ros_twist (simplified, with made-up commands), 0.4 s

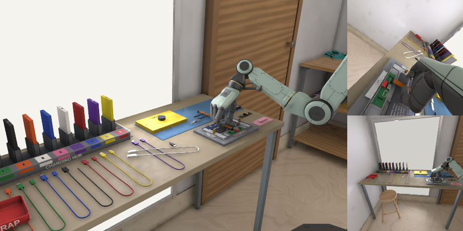R 534 -204 827, 3 2 -100, 79 61 4, 0, tips 22 44 128, 25 66 130, 8 53 82, -13 49 74. Base. Camera 767 991 1388, -2 -92 -39, -100 1 1

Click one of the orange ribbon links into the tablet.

twist: {linear: {x: 0.000, y: -0.002, z: -0.009}, angular: {x: 0.00, y: 0.00, z: -0.12}}
gripper: {position: 0.000}
thumb: {thumb_x: 0.000, thumb_y: 0.000, thumb_z: 0.000}
index: {index_x: 0.000, index_y: 0.000, index_z: 0.000}
middle: {middle_x: 0.000, middle_y: 0.000, middle_z: 0.000}
ring: {ring_x: 0.000, ring_y: 0.000, ring_z: 0.000}
cmd_vel: {linear: {x: 0.000, y: 0.000}, angular: {z: 0.000}}
